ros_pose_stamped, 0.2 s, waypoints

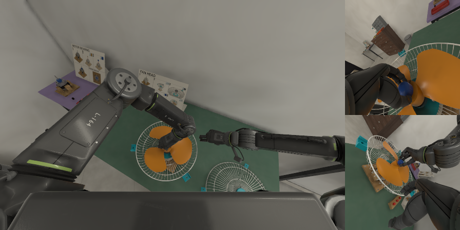R 368 -192 213, 29 2 -96, 25 96 10, 64, tips 13 1 105, 19 77 106, 6 78 106, -8 34 56, -18 33 50. L 359 32 187, 0 0 -100, 31 -95 0, 28, tips 12 -18 104, 21 -58 105, 4 -58 105, -8 -36 47, -18 -35 43. Base. Head 0 54. Camera 126 -2 790, 58 0 -81, 0 -100 0
right_pose: {position: {x: 0.3679, y: -0.1924, z: 0.2127}, orientation: {x: 0.131, y: 0.980, z: 0.030, w: 0.144}}
right_gripper: {position: 0.0640}
right_thumb: {thumb_x: 0.0127, thumb_y: 0.0011, thumb_z: 0.1045}
right_index: {index_x: 0.0195, index_y: 0.0772, index_z: 0.1055}
right_middle: {middle_x: 0.0057, middle_y: 0.0781, middle_z: 0.1056}
right_ring: {ring_x: -0.0080, ring_y: 0.0339, ring_z: 0.0555}
right_little: {little_x: -0.0177, little_y: 0.0331, little_z: 0.0501}
left_pose: {position: {x: 0.3593, y: 0.0317, z: 0.1866}, orientation: {x: -0.988, y: -0.157, z: -0.001, w: 0.001}}
left_gripper: {position: 0.0281}
left_thumb: {thumb_x: 0.0115, thumb_y: -0.0176, thumb_z: 0.1045}
left_index: {index_x: 0.0211, index_y: -0.0582, index_z: 0.1049}
left_middle: {middle_x: 0.0044, middle_y: -0.0583, middle_z: 0.1053}
left_ring: {ring_x: -0.0081, ring_y: -0.0357, ring_z: 0.0468}
left_little: {little_x: -0.0184, little_y: -0.0354, little_z: 0.0426}
base: {forward: 0.0000, left: 0.0000, turn_left: 0.000}
head: {pan: 0.001, tilt: 0.949}

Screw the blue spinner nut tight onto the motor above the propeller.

right_pose: {position: {x: 0.3680, y: -0.1924, z: 0.2126}, orientation: {x: 0.131, y: 0.980, z: 0.029, w: 0.144}}
right_thumb: {thumb_x: 0.0126, thumb_y: 0.0012, thumb_z: 0.1045}
right_index: {index_x: 0.0195, index_y: 0.0773, index_z: 0.1055}
right_middle: {middle_x: 0.0056, middle_y: 0.0790, middle_z: 0.1056}
right_ring: {ring_x: -0.0080, ring_y: 0.0339, ring_z: 0.0556}
right_little: {little_x: -0.0176, little_y: 0.0331, little_z: 0.0501}
left_pose: {position: {x: 0.3593, y: 0.0317, z: 0.1861}, orientation: {x: -0.908, y: -0.419, z: 0.000, w: 0.002}}
left_gripper: {position: 0.0352}
left_thumb: {thumb_x: 0.0125, thumb_y: -0.0126, thumb_z: 0.1045}
left_index: {index_x: 0.0211, index_y: -0.0632, index_z: 0.1049}
left_middle: {middle_x: 0.0044, middle_y: -0.0643, middle_z: 0.1053}
left_ring: {ring_x: -0.0082, ring_y: -0.0354, ring_z: 0.0471}
left_little: {little_x: -0.0181, little_y: -0.0349, little_z: 0.0431}
base: {forward: 0.0000, left: -0.0002, turn_left: -0.001}
head: {pan: 0.004, tilt: 0.950}
